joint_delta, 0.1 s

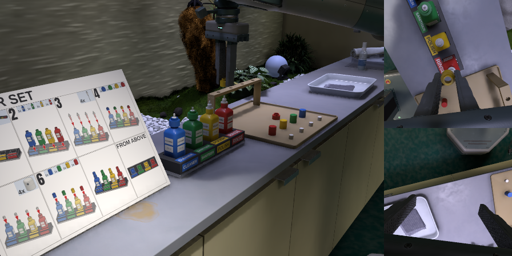R joints 116 52 -91 119 -67 99 -103, 481 -260 309, 0 0 -100, 14 99 0, 128. L joints 125 69 -122 112 -78 86 129, 511 444 197, 0 -1 -100, 100 1 0, 27. Torso joints 616. Base. Camera -354 1265 458, 74 -60 -32, -63 -78 1

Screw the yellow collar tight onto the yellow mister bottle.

R500500500500499500500500 L547540482461501548732473 B500500500
